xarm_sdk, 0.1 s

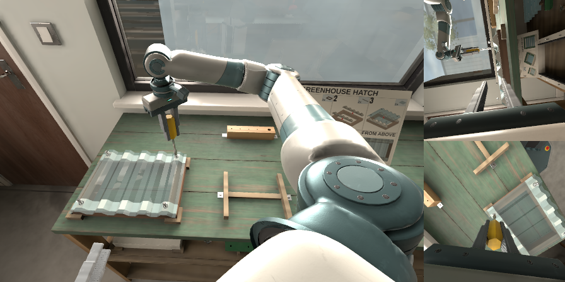R 576 -325 177, 0 0 -100, 6 100 0, 28. L 440 29 68, 67 -74 1, 0 0 -100, 40. Base. Head -45 44. Camera 112 -59 643, 51 -51 -70, -71 -71 0
right.set_servo_cartesian([576.3, -325.3, 176.5, 179.8, 0.0, 176.8])
right.set_gripper_position(186)
left.set_servo_cartesian([440.2, 28.8, 67.8, -89.7, 0.0, -137.6])
left.set_gripper_position(267)
base.move(0.0, 0.0, 0.0)
head.move(-45.1, 44.0)

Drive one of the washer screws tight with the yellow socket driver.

right.set_servo_cartesian([576.0, -324.9, 176.4, 180.1, 0.2, 212.3])
right.set_gripper_position(0)
left.set_servo_cartesian([440.1, 28.8, 67.7, -89.7, 0.0, -137.6])
base.move(-0.1, 0.0, 0.0)
